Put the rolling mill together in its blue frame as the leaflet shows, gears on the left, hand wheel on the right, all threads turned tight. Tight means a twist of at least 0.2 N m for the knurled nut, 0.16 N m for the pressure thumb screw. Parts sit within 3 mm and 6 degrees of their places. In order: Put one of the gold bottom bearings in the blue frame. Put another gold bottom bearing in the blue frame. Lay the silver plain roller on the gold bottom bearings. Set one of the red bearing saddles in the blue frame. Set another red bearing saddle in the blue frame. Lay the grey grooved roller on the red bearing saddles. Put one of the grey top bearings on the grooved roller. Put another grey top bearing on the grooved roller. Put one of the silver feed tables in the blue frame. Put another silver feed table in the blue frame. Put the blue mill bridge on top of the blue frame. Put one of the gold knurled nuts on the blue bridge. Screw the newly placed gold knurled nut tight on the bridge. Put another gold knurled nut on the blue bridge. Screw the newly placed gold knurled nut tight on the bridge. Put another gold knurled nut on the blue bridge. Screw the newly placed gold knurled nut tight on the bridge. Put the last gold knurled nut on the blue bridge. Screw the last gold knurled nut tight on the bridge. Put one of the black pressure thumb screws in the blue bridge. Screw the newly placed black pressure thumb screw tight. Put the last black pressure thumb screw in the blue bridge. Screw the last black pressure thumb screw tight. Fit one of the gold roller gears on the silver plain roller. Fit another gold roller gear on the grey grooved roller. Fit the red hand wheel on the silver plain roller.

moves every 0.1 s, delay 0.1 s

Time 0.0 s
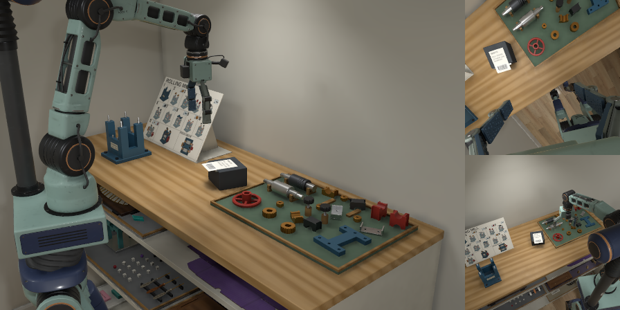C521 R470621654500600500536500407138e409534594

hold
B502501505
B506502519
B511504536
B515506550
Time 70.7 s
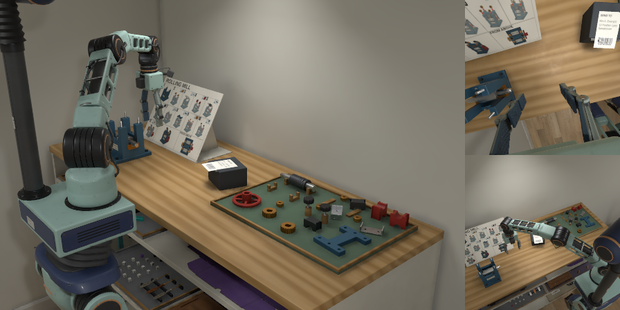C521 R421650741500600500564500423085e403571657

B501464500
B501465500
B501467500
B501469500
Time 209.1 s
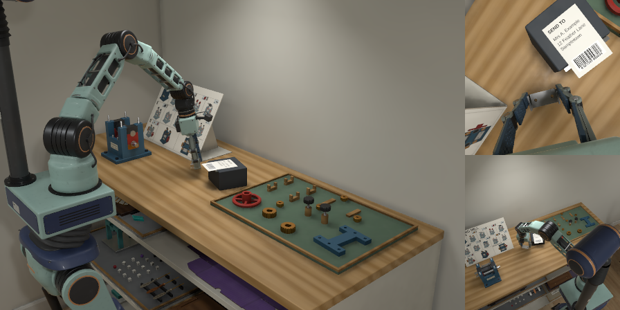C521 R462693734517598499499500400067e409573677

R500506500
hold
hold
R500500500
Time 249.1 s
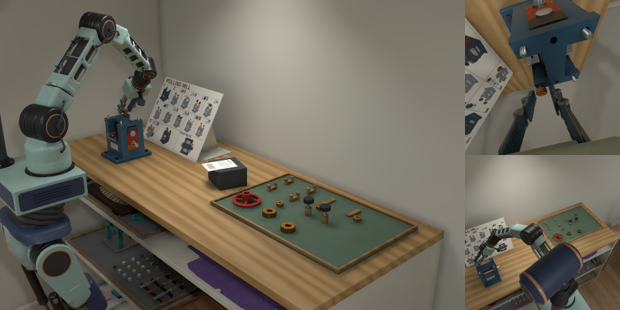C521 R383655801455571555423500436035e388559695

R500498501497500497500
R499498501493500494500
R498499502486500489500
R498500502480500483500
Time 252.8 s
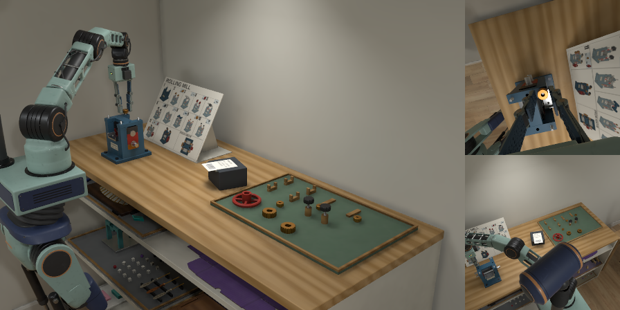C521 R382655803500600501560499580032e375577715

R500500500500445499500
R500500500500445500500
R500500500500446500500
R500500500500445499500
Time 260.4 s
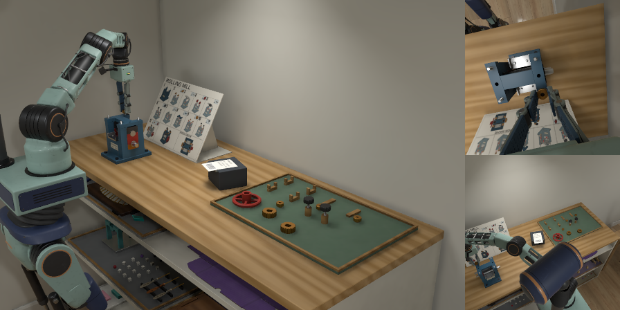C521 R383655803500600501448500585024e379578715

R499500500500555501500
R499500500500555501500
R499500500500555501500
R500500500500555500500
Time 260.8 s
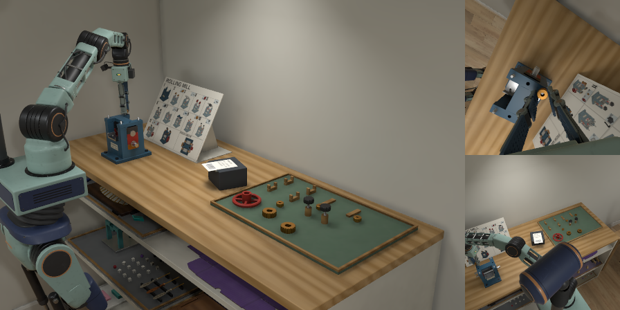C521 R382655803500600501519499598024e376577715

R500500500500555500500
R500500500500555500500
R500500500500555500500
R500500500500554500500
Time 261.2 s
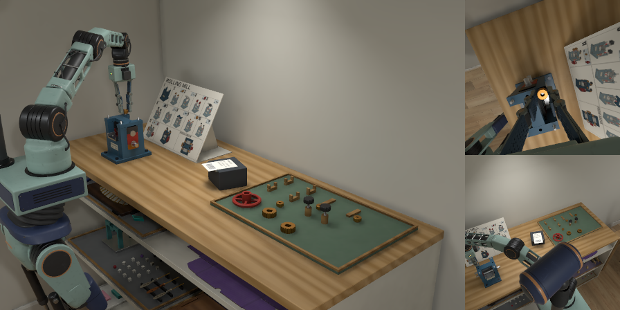C521 R382656803500600501591499542024e372576716

R500500500500554500500
R500500500501556501500
R500500500501555501500
R500500500500555500500
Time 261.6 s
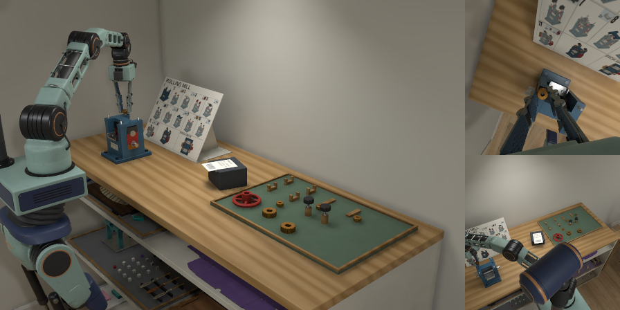C521 R382656803500600502592501461024e369576716

R499500500500556500500
R499500500500556500500
R500500500500554501500
R500500500500555501500
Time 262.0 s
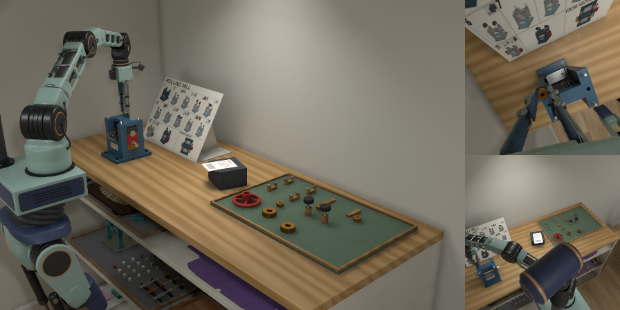C521 R382656803500600501542501409024e366576716

R500500500500555500500
R499500500500555500500
R500500500500555500500
R500500500500555500500
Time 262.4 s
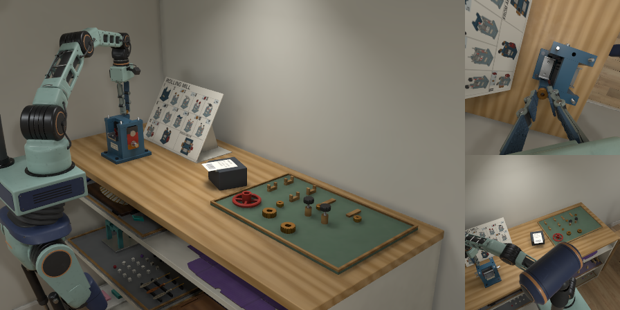C521 R382656803500600501451500413024e362577717

R500500500500555500500
R500500500500551500510
R500500500500532500508
hold
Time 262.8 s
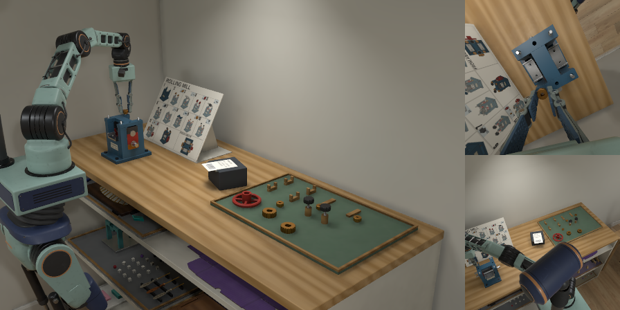C521 R382656803500600501404500471028e360577718

hold
R500500500500496499500
R500500500500477499500
R500500500500456500500
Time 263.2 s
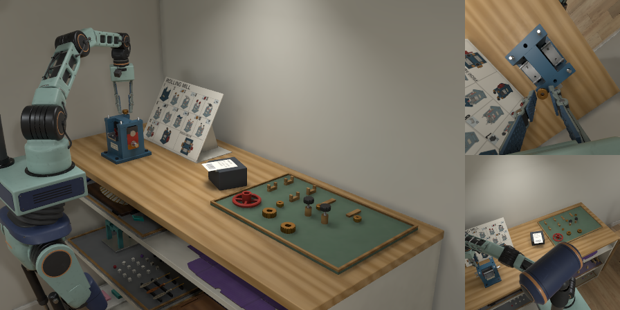C521 R382656803500600501405501469033e360577718

R501500500500446500500
R500500500500445500500
R499500500500445500500
R500500500500445500500
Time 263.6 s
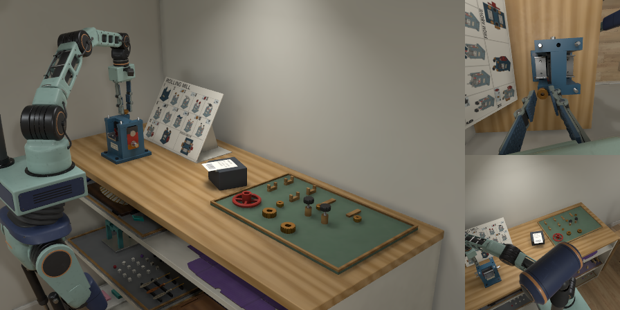C521 R382656803500600501447501415033e362576717

R500500500500446500500
R500500500499445500500
R500500500500444499500
R500500500500445499500
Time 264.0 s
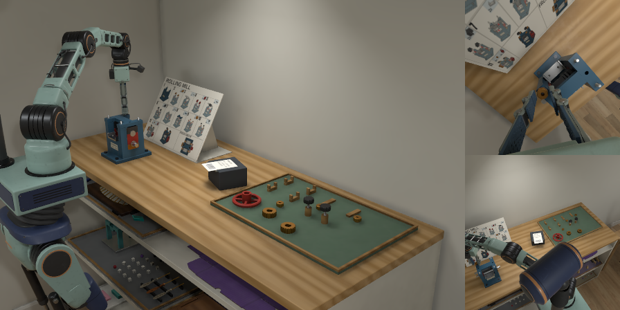C521 R382656803500600501538501408033e367576716

R500500500500446500500
R499500500499446500500
R500500500499446500500
R499500500500445500500
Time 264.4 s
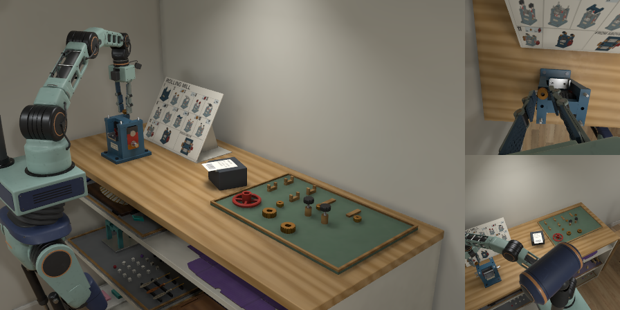C521 R382656803500600501594500467033e370576716

R500501500500445500500
R500500500500445500500
R500500500500445500500
R500500500500445499500
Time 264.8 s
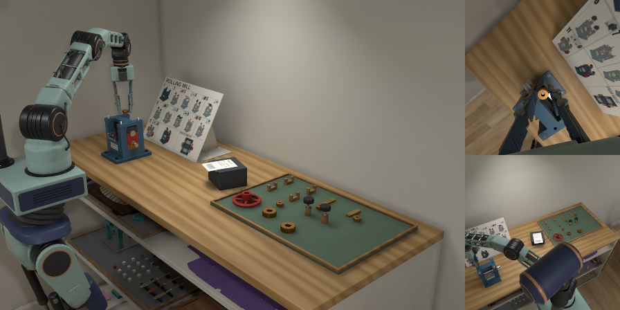C521 R382656803500600501588500547033e374577715

R500500500500445499500
R500500500500444500500
R500500500500445500500
R500500500500446500500
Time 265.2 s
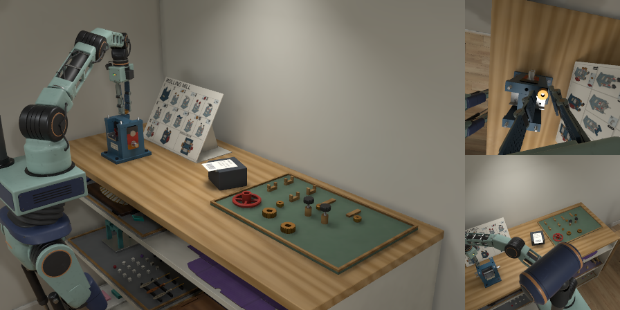C521 R382656803500600501522499597032e377578715

R499500500500446500500
R500500500500445499500
R500500500500444499500
R500500500500449500481
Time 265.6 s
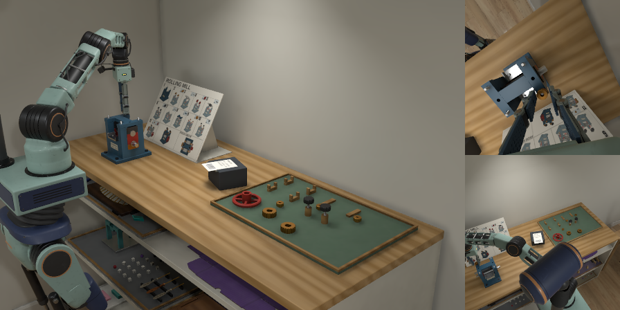C521 R382656803500600501452499588033e379578715

R501500500500469500500
R500500500500489500500
R499500501
hold
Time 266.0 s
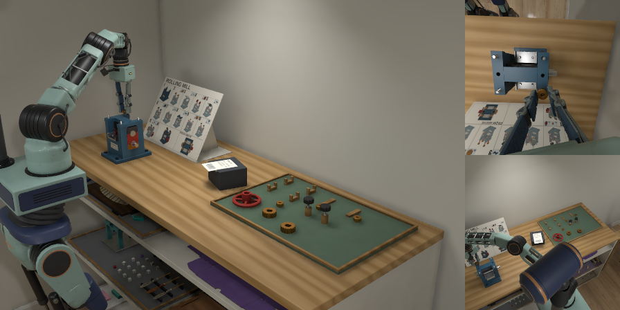C521 R383656803500600501416500554025e381580715

hold
R499500501500523500500
R499500501501547500500
R499500501501555500500
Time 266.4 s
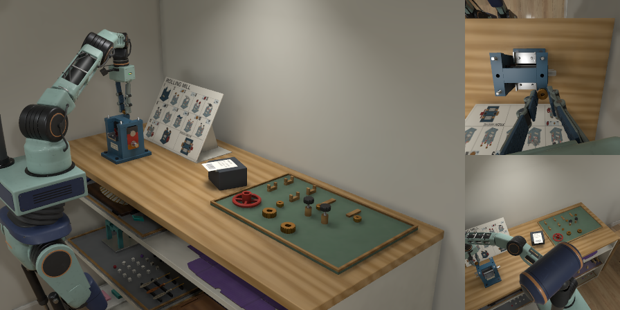C521 R383656803500600501431500573025e380579715

R499500500500555501500
R499500500500556501500
R499500500500556500500
R499500500500554500500
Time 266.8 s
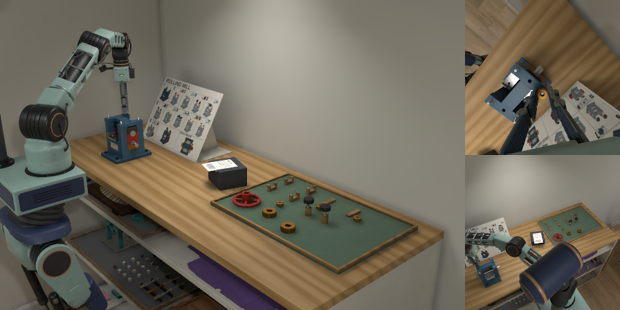C521 R383656803500600501509499600024e376577715

R499500500500555500500
R499500500500555501500
R500500500500554501500
R500500500500555500500
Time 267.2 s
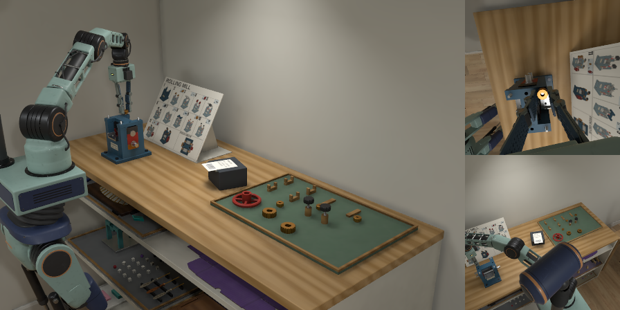C521 R383656803500600501580500560024e373577715

R499500500500556500500
R499500500500556500500
R500500500500554500500
R500500500500555500500
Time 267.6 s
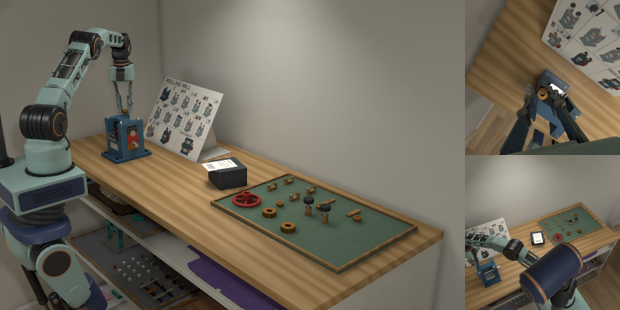C521 R382656803500600501598500481024e370576716

R500500500500555500500
R500500500501556500500
R500500500501556501500
R500500500500555501500
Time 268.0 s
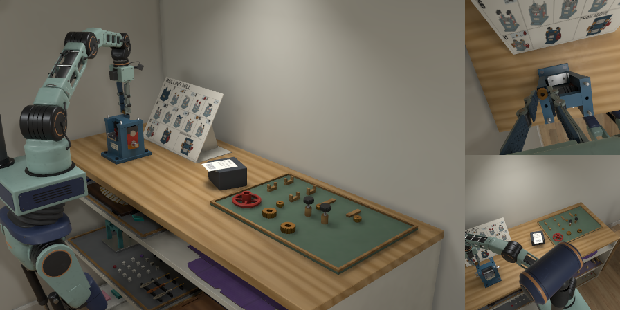C521 R382656803500600501560500420024e367576716

R500500500500555500500
R500500500501554500500
R500500500501555500500
R500500500500555500500
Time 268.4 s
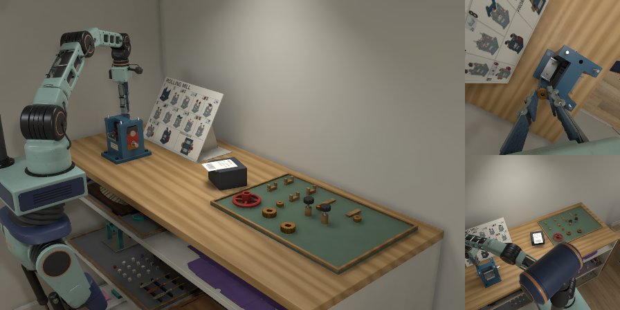C521 R382656803500600501470501405024e363576717

R500500500500555500500
R500500500500555500500
R500500500500551500510
R500500500500532500508
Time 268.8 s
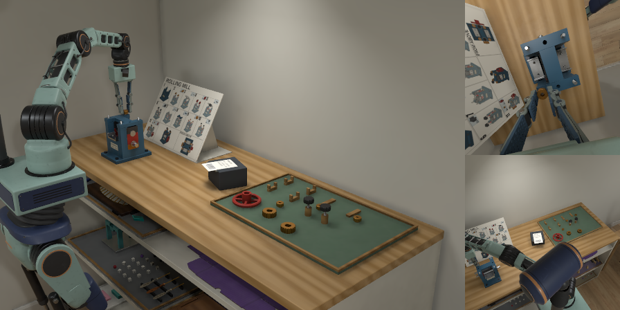C521 R382656803500600501409500457024e360577718

R500500500500511500500
R501500500500502500500
R500500500500496500500
R500500500500476500500
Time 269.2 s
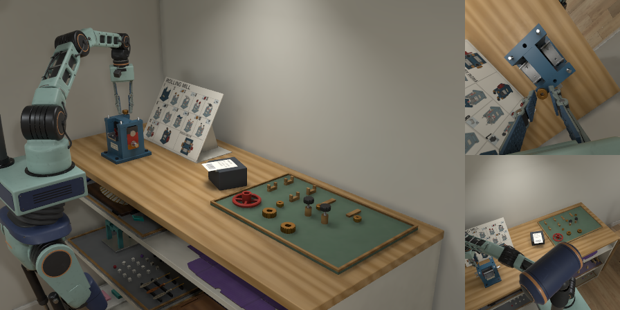C521 R382656803500600501403500475033e359577718

R501500500500456500500
R500500500500447500500
R499500500500445499500
R500500500500445499500
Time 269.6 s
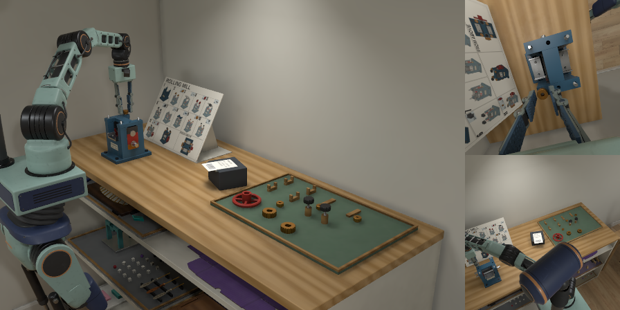C521 R382656803500600501438501421033e362576717

R500500500500445500500
R500500500499445500500
R500500500499445500500
R500500500500446500500
